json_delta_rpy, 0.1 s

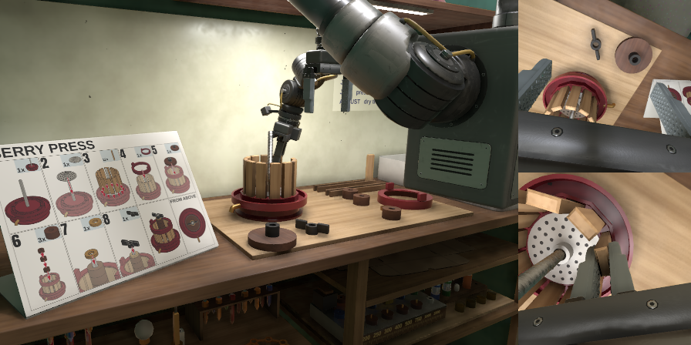R 657 28 956, 21 13 -97, 53 -85 0, 11. L 362 134 1132, 0 0 -100, 0 100 0, 110. Base. Camera -278 831 1169, 77 -60 -20, -61 -79 2

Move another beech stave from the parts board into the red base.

{"right": {"grip": 0.24}}
